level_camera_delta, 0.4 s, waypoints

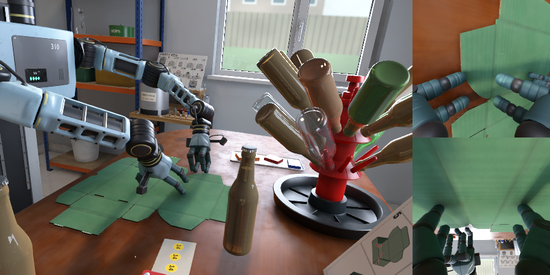R -98 360 725, 17 77 61, -97 0 26, 109, tips 19 -63 131, 19 62 131, -19 61 131, -19 -61 131. L 4 377 832, 2 85 -52, -21 -50 -84, 37, tips 19 25 110, 19 -28 112, -19 -25 109, -19 25 109. Base. Camera 1136, 2 29 96, 100 -7 0

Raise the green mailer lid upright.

R498514501501499500485t500511503i500484504m500485503r500515503 L500494491497499465495t500500500i500505496m500499500r500500499 B500500500
